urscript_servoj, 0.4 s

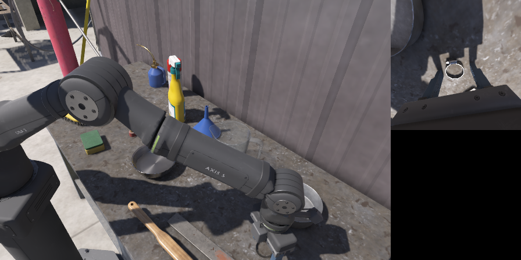R joints 99 70 41 0 68 -33, -93 -737 14, 1 0 -100, -91 -41 -1, 66. Camera -436 -592 650, 78 7 -62, 9 -100 0
servoj([1.7251, 1.2276, 0.7214, 0.0056, 1.1955, -0.5754])
rq_move(102)

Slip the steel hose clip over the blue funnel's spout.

servoj([1.7249, 1.2271, 0.7231, 0.0053, 1.1934, -0.5749])
rq_move(176)
